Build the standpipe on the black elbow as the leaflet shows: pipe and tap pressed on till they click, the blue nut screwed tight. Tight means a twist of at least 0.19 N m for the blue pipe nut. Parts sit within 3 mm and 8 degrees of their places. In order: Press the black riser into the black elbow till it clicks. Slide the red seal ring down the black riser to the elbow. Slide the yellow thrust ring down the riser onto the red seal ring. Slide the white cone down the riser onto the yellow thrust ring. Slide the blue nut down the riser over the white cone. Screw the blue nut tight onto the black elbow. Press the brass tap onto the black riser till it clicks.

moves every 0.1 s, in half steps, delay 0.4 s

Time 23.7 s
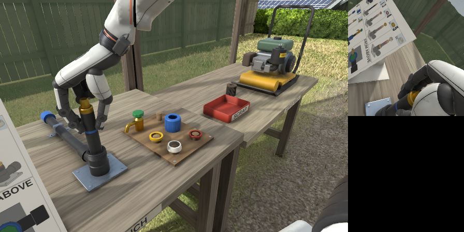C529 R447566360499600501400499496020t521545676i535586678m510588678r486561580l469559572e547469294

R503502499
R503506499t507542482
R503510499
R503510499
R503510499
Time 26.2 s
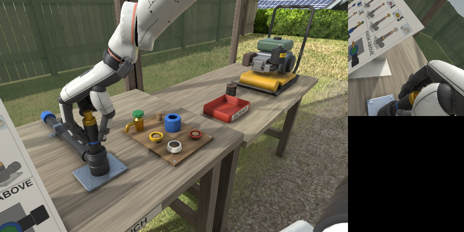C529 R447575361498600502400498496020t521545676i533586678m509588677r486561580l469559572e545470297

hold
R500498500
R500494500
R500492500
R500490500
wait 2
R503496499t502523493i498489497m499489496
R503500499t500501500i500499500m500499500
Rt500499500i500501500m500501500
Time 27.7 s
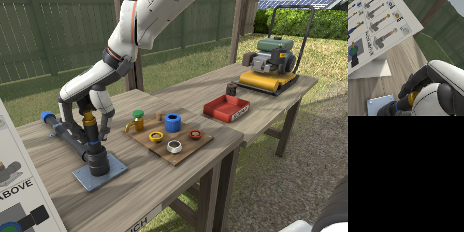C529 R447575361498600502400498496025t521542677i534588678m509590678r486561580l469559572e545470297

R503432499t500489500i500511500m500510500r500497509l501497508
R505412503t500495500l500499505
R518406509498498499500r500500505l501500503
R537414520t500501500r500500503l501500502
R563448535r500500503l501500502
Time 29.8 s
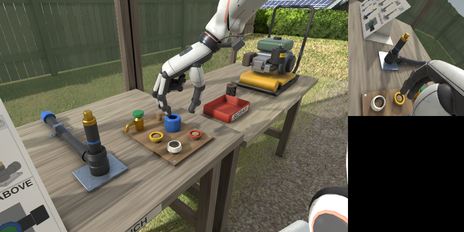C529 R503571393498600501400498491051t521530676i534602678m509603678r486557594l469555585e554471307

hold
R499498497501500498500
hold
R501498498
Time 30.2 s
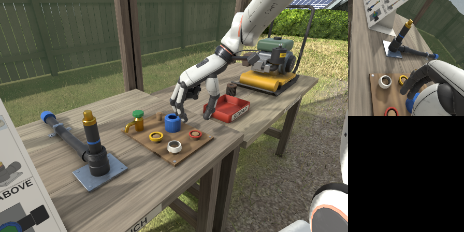C529 R516581400498600500400498492051t521530676i534602678m509603678r486557594l469555585e556474316

R503502499
R502516501
R500534500
R500552500
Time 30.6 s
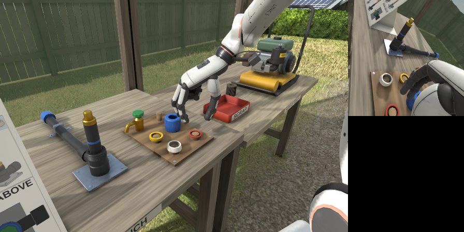C529 R517582401499600500400499491051t521530676i534602678m509603678r486557594l469555585e556474316

R501560498501500498500
R501556498
R501538498
R501518498
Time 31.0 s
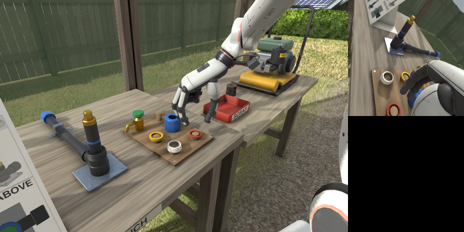C529 R517586401499600500400499491051t521530676i534602678m509603678r486557594l469555585e556475318

hold
R501498498
R501498498500500500500
Rt500502500i500497500m500498500
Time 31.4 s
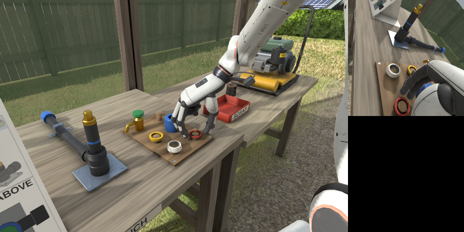C529 R517598401500600500400500491051t521530676i534602678m509603678r486557594l469555585e555477323

R502500501t500504500i500495500m500496500
R502502501t500504500i500495500m500496500
Rt500504500i500495500m500496500
Rt500503500m500496500
Rt500503500m500496500
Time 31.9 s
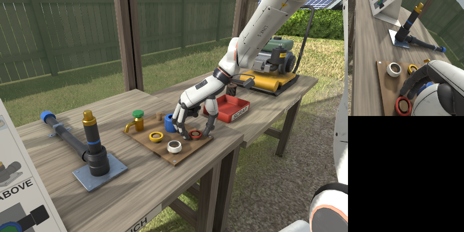C529 R517598401500600500400500491049t521531676i534601678m509602678r486557594l469555585e555477323

Rt501500500m500501500
Rt500504499i499497499m500500499r500501497l501500498
Rr500500496l501501496
Rt500504499m500498499r500500496
Rm500498500r500500496l501501496
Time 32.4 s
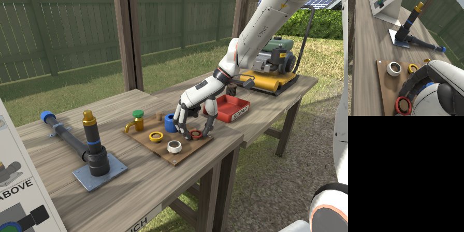C529 R517599402500600500400500491040t521535676i534595678m509597678r486557594l469555585e555477324

Rr500500496l500501497
Rr500500496l500501497
Rr499501497l500501497
hold
Rr499502498
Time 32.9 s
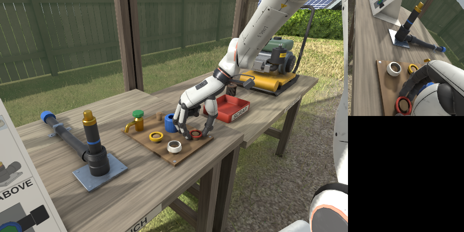C529 R517599402500600500400500491038t521536676i533595678m509597677r486557590l470556581e555477324

R500496500
R500480500
R501460498
R501434498i500498500
R501414498
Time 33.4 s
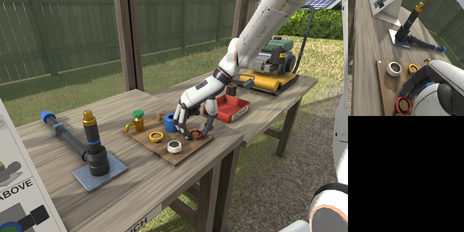C529 R517599402500600500400500491038t521536676i533595678m509596677r486558585l469558576e555477324

R494400495
R483400490i500498500m500499500
R460412477
R438430464497502501500t499502500
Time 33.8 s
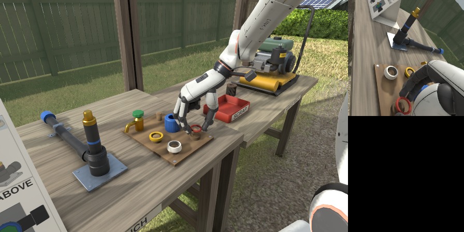C529 R517593401500600500400500491036t521538676i533594678m509596677r486559584l469558576e556476320

R420446453
R416462449500502500500t500501500r500500501l501499501
R414466448m500499500
R412466447499502502500i500499500
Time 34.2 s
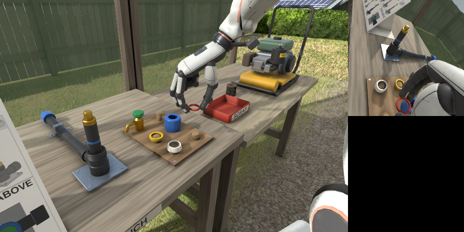C529 R513571399500600501400500491034t521538676i533592678m509595677r486559584l469558576e555472310

R411466449t500501500
R411468449t500502500i500498500m500499500
R412466447501502503500
R414466448
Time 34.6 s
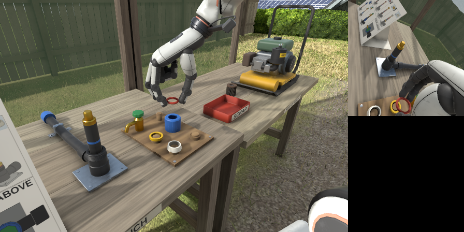C529 R497562390501600500400501492033t521539676i533592678m509595677r486559584l470558576e553469300

R413468450500502504500
R411472449r500500501l500500501
R412484447501502503500t500500501r500500502l500500502
R415498451501502503500r500499503l501499503
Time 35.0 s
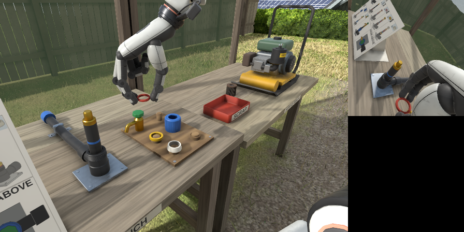C529 R476554378501600500400501494031t521539676i533591678m509593677r486559585l470557577e552468294

R436520463r500499503
R464536478m500499501l501499502
R486540491i500498500r500500502l500500502
R499536497t500502499m500499500
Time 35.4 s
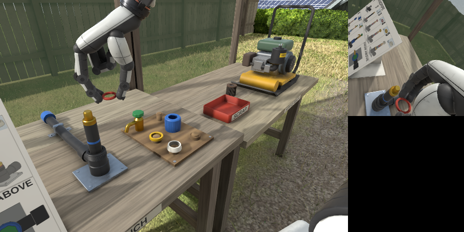C529 R457549366501600500400501495031t521540676i533591678m509593677r486559586l469557578e551468292

R504520500r500500502
Rl501500501
R503498499t500502500m500499500
hold
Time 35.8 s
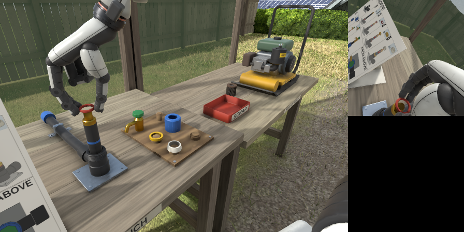C529 R447554361501600500400501496031t521539677i533591678m509593678r486558589l470556581e548469294

hold
R500504500
R500510500t501504499
R500510500500494500500
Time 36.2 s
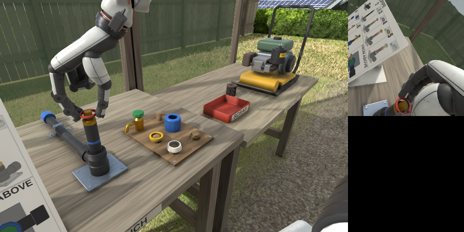C529 R447558361500600500400500496032t521538677i534590679m509593678r486558591l470556582e548469294

R502506501500486500500
R502504501500478500500
R503504499500472500500
R503504499498470499500
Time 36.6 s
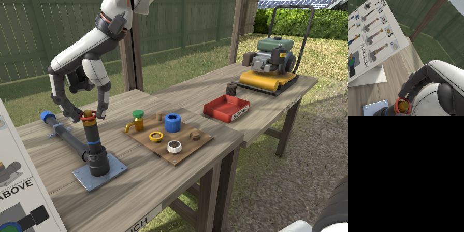C529 R446559361500600500400500496034t520537677i534591679m509593678r486558591l470556582e548469294

R503504499498468499500
R502504501498468499500
R503504499497470501500
R503504499498468499500
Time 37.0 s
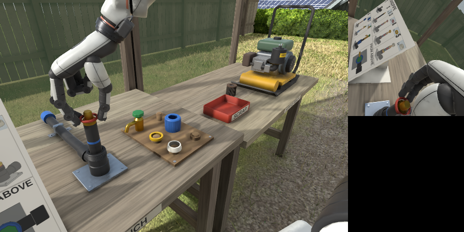C529 R446560361500600500401500483036t521535677i534592679m509594678r486558591l470556582e545470298

R503506499500470500500
R503520499500480500500
R503536499498492499500
R503548499498496499500
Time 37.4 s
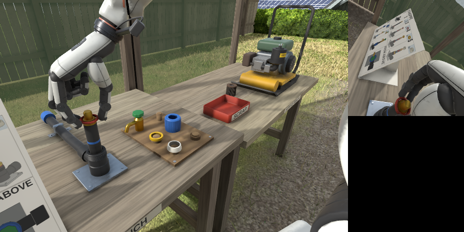C529 R446561361500600500409500458037t520535677i534592679m509594678r486558591l470556582e540472304

R503556499500496500500
R503558499500496500500
R503558499500496500500
R504550497
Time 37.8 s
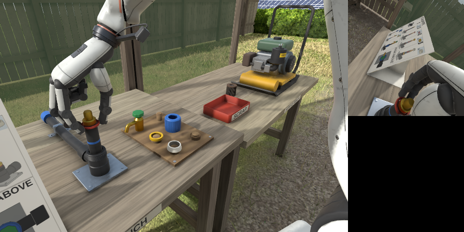C529 R446566361500600500417500444037t520535677i534592679m509594678r486558591l470556582e536474309

R504538497502498501500
R503520499
R503506499
R504502500500498500500
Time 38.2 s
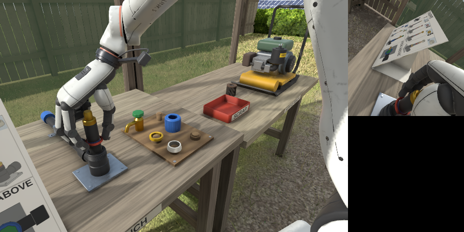C529 R446579361501600499419500442037t520535677i534592679m509594678r486558591l470556582e533476312

hold
R503502499500500500500
hold
Rt501504500m500499500
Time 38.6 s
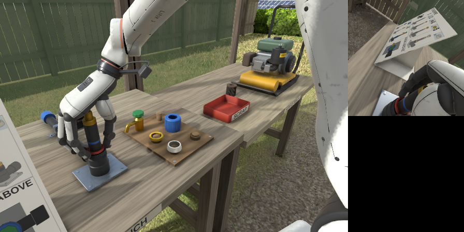C529 R446584361500600500419500441037t520535677i534592679m509594678r486558591l470556582e532477314

Rt500502500i500499500
R504504500t500499500i500501500m500501500
Ri500502500m500502500
R504502500t500498500i500502500m500503500
R503486499t500498500i500503500m500503500
